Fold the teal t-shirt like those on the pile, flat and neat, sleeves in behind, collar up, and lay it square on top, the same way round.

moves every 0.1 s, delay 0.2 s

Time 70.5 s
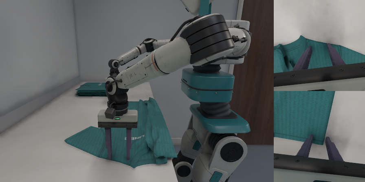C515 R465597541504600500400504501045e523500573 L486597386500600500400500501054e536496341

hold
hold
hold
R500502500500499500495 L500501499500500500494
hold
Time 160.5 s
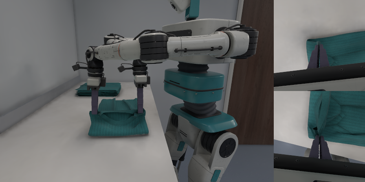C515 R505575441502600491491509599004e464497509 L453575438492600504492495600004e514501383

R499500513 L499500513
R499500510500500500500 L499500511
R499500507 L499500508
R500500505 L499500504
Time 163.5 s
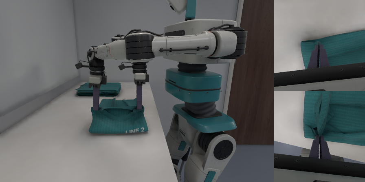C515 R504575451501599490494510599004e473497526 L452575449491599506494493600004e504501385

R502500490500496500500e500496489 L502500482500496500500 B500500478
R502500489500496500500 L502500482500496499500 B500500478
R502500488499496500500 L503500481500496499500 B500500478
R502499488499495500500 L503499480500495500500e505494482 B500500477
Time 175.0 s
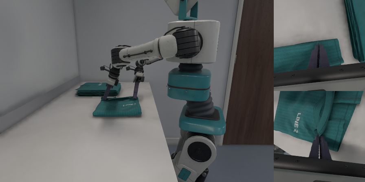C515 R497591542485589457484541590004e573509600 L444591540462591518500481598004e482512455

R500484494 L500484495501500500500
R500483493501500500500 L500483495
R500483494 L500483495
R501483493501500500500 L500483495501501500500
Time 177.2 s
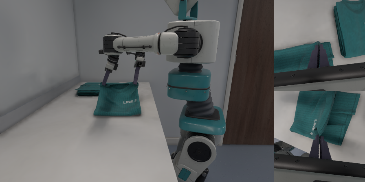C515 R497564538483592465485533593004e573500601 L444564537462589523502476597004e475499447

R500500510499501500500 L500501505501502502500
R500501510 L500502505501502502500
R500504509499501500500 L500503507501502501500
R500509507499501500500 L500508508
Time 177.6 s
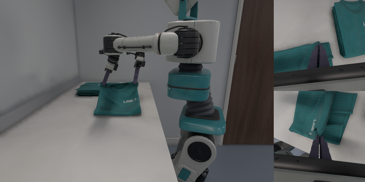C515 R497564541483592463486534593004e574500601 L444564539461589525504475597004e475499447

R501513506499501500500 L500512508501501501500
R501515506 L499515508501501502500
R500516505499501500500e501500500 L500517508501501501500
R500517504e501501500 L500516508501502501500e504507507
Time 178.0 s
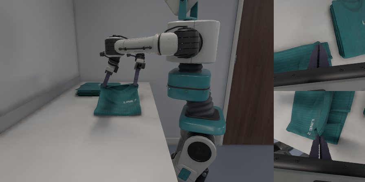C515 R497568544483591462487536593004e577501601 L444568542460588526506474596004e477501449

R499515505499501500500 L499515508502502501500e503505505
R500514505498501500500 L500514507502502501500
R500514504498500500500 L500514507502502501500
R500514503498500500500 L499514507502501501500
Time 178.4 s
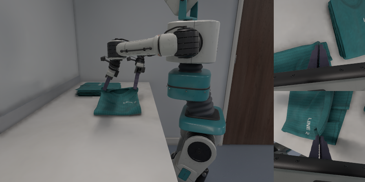C515 R497575546482591461488537592004e577502601 L444575545460587528508473596004e479505452

R499514503 L500515506502501501500
R500515504499500500500 L500515506502501501500
R500515504 L500515506502501501500
R500515503499500500500 L500514505
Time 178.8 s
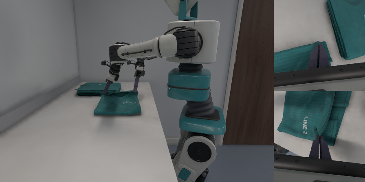C515 R497582548483589459489540591004e577505601 L444582549459586532511470595004e480509454

R500514502 L500513504501501501500
R501512502 L500512504
R500509502 L500509503501500501500
R500507501 L500507502501500501500
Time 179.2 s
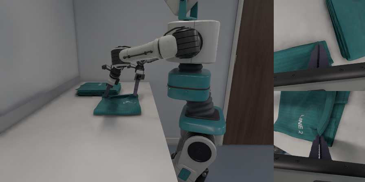C515 R497589549483589458489541591004e577507601 L444588551459585534512469594004e482513456

R500505500 L500505501
hold
R500500500499500500500
R500500500
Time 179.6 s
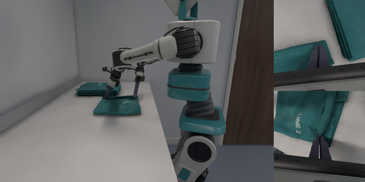C515 R497591550482589458489541591004e577508601 L444591551458584534513468594004e483515456

hold
R500500500500500500510 L499500500500500500510
R500500501500500500505 L499500501500500500506
R500499502500500500514 L500500502500500500515
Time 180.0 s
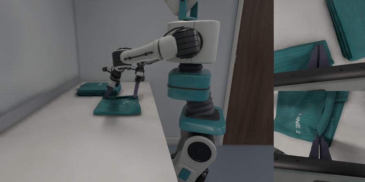C515 R497591550482589457489542590004e577508601 L444591551458584534513468594004e483515456

R500499502 L500499503
R500499502500500500524 L500498503501500500514
R500499503
R500498503 L500499502
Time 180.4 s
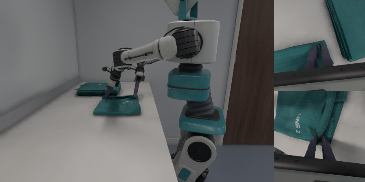C515 R497591551482589457489541590027e577508601 L444591552458584534512468594025e484515457

R500497503501500500500 L500498504500501500500
R500496504 L500496505501501500500
R500495505501500500500 L500496505502501500500
R500495505501500500503 L500496505502501500503
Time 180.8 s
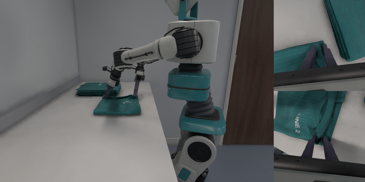C515 R497590552482589458489541591028e577508601 L444590554458584535513467594028e484515458

R500494505502500499500 L499494506502501500500
R500492506502501499504 L500491506502501500504
R500491506502501499500 L500491506
R500491505503500499511 L500491505500500500507
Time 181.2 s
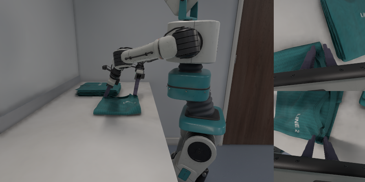C515 R497587554483590460489539592028e578507601 L444587556459583538515464592032e484515458

R499490499504500499500 L501490498499499498500
R500489492505501498507 L501489491497498497507
R500488489506501498500 L500488488495498496500
R500488489506501498507 L500488488494498496507
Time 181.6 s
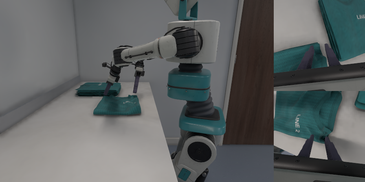C515 R497583555484592465491534594046e578505601 L444583556460584537513465593046e484513459

R501489489506501498500 L500488487495498496500
R500489489506501498507e486492498 L501488487495498496507
R500489489506501497500 L501489487495498496500
R501490490506501497500 L501489489495498496500
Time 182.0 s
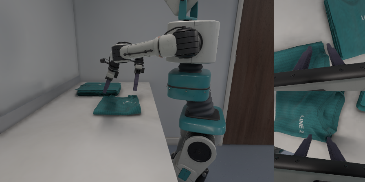C515 R497578550486596474493525596060e574503601 L444578551464589529508472596060e483508458

R500494494 L500493493
R500498498501500500500 L501498498499500499500
L500500500
R500500500
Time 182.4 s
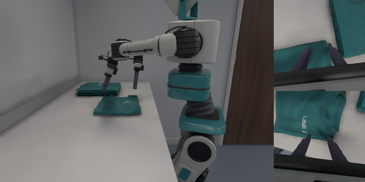C515 R497574547489597481495519598060e568500600 L445574547468592524505477597060e482505458

hold
hold
R500500496501500500506 L500501497498499499507
R500501492502500501520 L501501493496498498520
R499501488504500502500 L502501487495498496500
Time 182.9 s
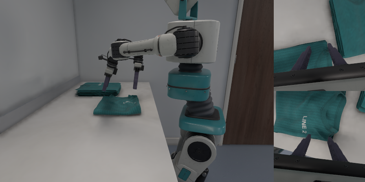C515 R497574547489598481495518598060e568500600 L445574547468592523505477597060e482505458

R498502484506501502536 L502502482494498495537
R498504480507501502500 L501504479492498494500
R499506479507501502512 L502506478491498494532
R499509481506501502500 L504508479492498494500
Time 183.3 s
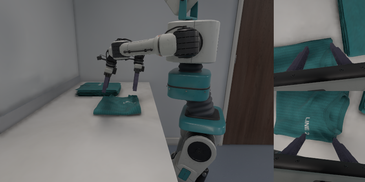C515 R496575540486598488495511599096e563500599 L445575540473595514501485599087e483505458

R499510482505501502505 L503509480493498495506
R499510483504501501500e478502490 L502510482495499497500e497502497
R499511485503500500500 L502512484496499498500e496503494
R499513488 L502513486e494504492
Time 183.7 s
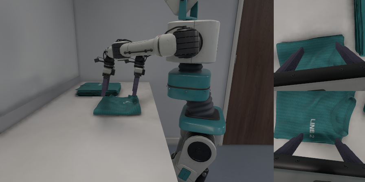C515 R496579532483599497497502600114e552502594 L447578531481598502497497600114e483506459

R499515490 L502515489499500499500
R499515492500500501500 L501515491
R500514494 L501515493
R500511496 L501512495
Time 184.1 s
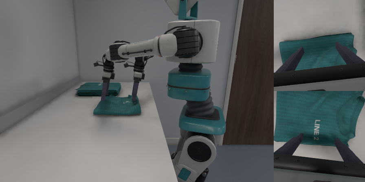C515 R495585526483599500497500600114e545504590 L447584525483598499497500600114e481507455

R500508498 L501508498
R500506499 L499506499
R500506500 L499506500
R500506500 L500506500
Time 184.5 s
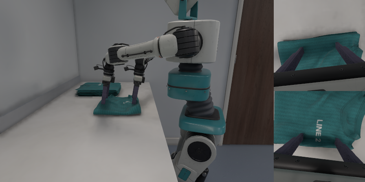C515 R495589525483598500497500600114e544507589 L448589524483598499497500600114e480510453

R500506500 L501506500
R500506500 L501506500
R500506500 L500506500
R500506500 L500506500
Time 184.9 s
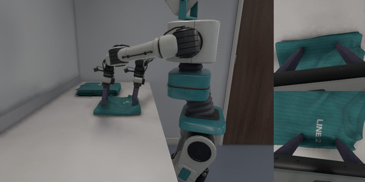C515 R495592525483598500497500600114e544508589 L448592523483598499497500600114e480512453

R500506500 L500506500
hold
hold
hold
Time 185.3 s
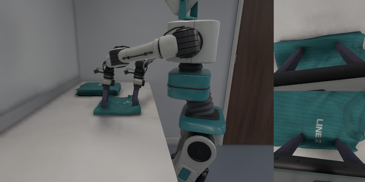C515 R495594525483598500497500600113e544510588 L448594523483598499497500600114e481513453

R500502500 L500502500
R500503500 L500503500
L500502499500499500500
R500501500500499500500 L500501498
R500501501500497500500 L500501496500498500500
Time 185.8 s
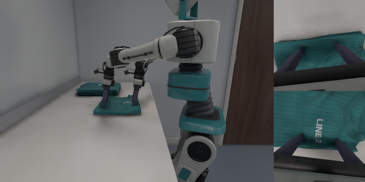C515 R495595525482598500497500600113e544510588 L448595523483598499497500600114e481514453

R500502501500496500500 L500501495500497500500
R501502501500496500500 L501501494500496500500
R501501501500495499500 L501501492500495500500
R500501501500494499500 L501501490500494500500
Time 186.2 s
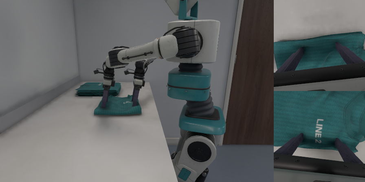C515 R495595525482598499493500600113e544510589 L448595522482598499493500600114e480514452

R500501502500493500500 L501501489500493499500
R500501502500492500500 L502501488500492499500
R500502501500491500500 L503501487500491500500
R499502501500490500500 L503501485499490500500
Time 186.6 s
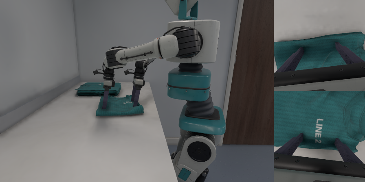C515 R496595525483599497485500599113e545509589 L448595518483598498485500599114e478514448

R499501502500489500500 L504501484499490499500e494497489
R499501502500489500500e501494502 L504501485500490499500
R499501501500489500500 L504501484500489500500
R499501501500489500500 L505501484500489500500
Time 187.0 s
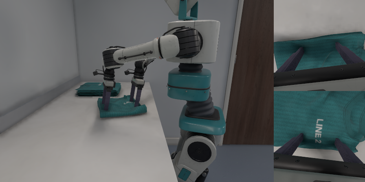C515 R495595526483598494469500595113e546509590 L450595511484599495469500595114e475513443

R498501501500489500500 L506501484500490500500
R497501501500489500500 L506501484500489499500
R497501500500490500500 L506501486500490499500
R498502500500494500500 L504501492499494500500
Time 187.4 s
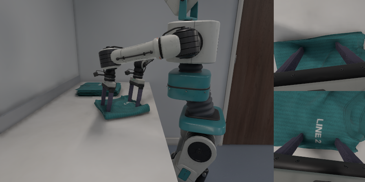C515 R495595526485598492454500589113e546507591 L452595504484598492454499589114e473513437

L501501497
R501501500500499500500
hold
hold
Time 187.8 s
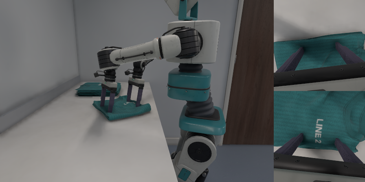C515 R494595526485598491448500585113e546506591 L453595501485598491447500585114e472514434

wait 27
R500502500500499499500 L501501499500499500500
R499502500500495499500 L503501493500495500500
R497501500500490500500 L506501487500491500500
R496501500500488500500 L507501484500489500500
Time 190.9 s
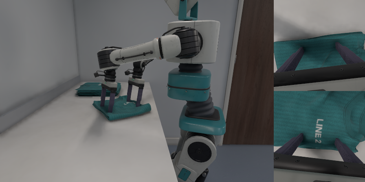C515 R494595526486599490446500584113e546506591 L454595500485598490446500584114e472514434

R496501499500488500500 L508501484500488499500
R495501499500488500500 L509501484500488499500
R495502498500488500500 L509501483500488500500
R495501498500488500500 L509501483500488500500
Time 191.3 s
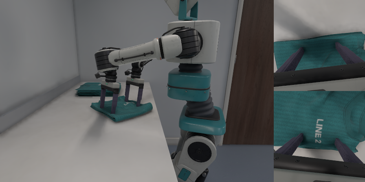C515 R492595526487598488432500574113e546506590 L457595494487599489432500574114e470514429

R495501498500487500500 L510501484499488500500
R494501497500487500500 L511501485499488500500e499500490
R494501496500488500500 L511501485500488500500e498498489
R494501496500488500500 L511501485500488499500e499501488
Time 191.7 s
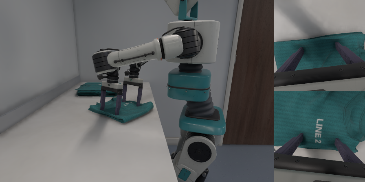C515 R491595525490599486421500562113e544506589 L461595487489598487421500562114e469515423

R494501496500488500500 L512501485500488499500
R494501495500488501500 L512501486499488500500
R495501494500488500500 L513501487499489500500
R496501494500489500500 L514501488500489499500
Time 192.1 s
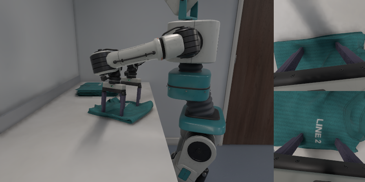C515 R488595523493599485411500545114e541505587 L467595480492599485410500544114e469516417

R497501493500489500500 L514501487500489499500
R498501492499488500500 L515501487500489500500
R498501492499488500500 L517501487500488500500
R500501492500489500500 L519501488499489499500
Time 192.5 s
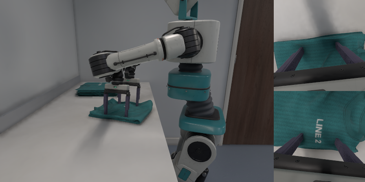C515 R486595521495599484405500531113e538506585 L472595475495599484405500531114e469517412

R502502491500489500500e494499495 L520501488499490499500
R504502491500490500500e494499495 L520501489500490500500
R506501491500491500500e496498497 L520501490500491500500
R509501492500493500500 L519501491499493499500
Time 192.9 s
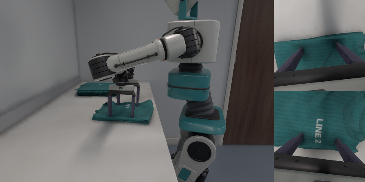C515 R486595517498598483401500512113e536506583 L481595469498599483401500512114e470519408

R511501492500494500500 L519501492499495499500
R514501492500495499500 L520501493500496500500
R516501493500496499500 L521501493500497500500e501502499
R518502495500497500500 L521501495500498500500e500501501
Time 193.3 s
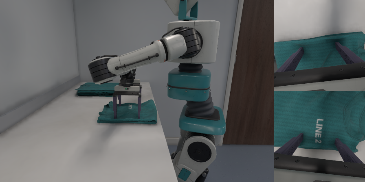C515 R489595514499598483400499503113e534505582 L488595466500598483400500503114e471521405

R519502496 L521501497
R518501497 L519501498500499499500
R517501498 L517501498
R516501498 L515501499
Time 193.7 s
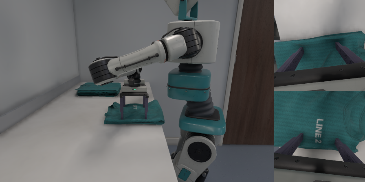C515 R497595511500599483400499499113e536505583 L498595464500599483400499499114e471522405

R515501499 L514501499
R513502499 L513501499
R511502500 L510501500
R510501500 L508501500
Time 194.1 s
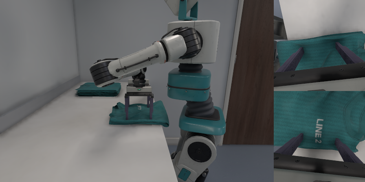C515 R504595511500598483400499499113e538505585 L505595463500599483400500498114e472524406

R508501500 L507501500
R506501500 L506501501
R504501500 L504501501
hold
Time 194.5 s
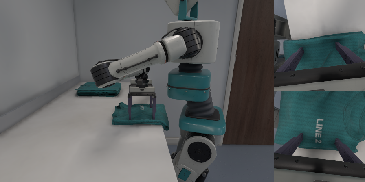C515 R507595510500598483400500499113e540505586 L508595462501599483400500498114e472525408

hold
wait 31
R501498500 L500497501
R501494500 L500493501
R500488500 L500488500
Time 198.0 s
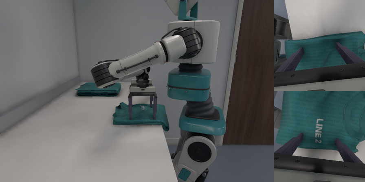C515 R508595510500598483400500499113e540506586 L509595462501599483400500498114e472526408

R500483500 L500483500
R500481500 L499481501e494482504
R500481500 L500481501e493476507
R500481500 L500481500e495481505
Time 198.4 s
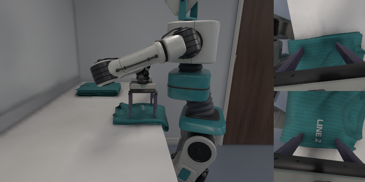C515 R508590510500598483400500499114e540503587 L509590463501599483400500498114e471523409

R500482500 L500482499
R500486500 L500486500
R500491500 L500491500
R500496500 L500496500499500500500
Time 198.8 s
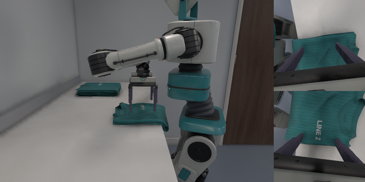C515 R508581510500598483400500499114e541499588 L509581463500599483400500499114e469515410

hold
hold
hold
hold
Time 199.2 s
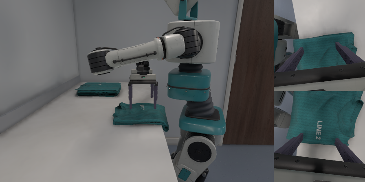C515 R508579510500598483400500499114e541497588 L509579463501598483400500498114e468514411

hold
B498500505
B496500514
B493500524
R500500499 L500500499 B490500534
B487499543
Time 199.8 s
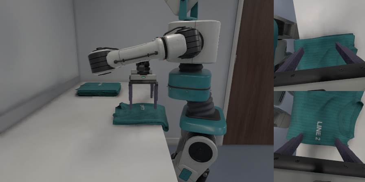C515 R508579509500598483400500497114e540497587 L510579461501598482400500497114e470514409

B484499550
B482499557
R500500499500499500500 B481499564
B480499570
